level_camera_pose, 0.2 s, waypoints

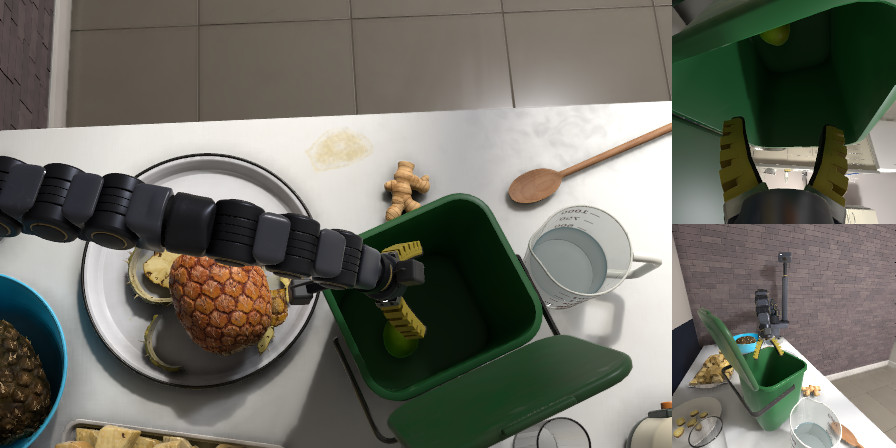R 91 923 195, 51 86 1, -1 0 100, 67. Camera 1138, 0 96 28, 100 0 0
R523731299551586501499500600067

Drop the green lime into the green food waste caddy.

R515715299551586501499500600066
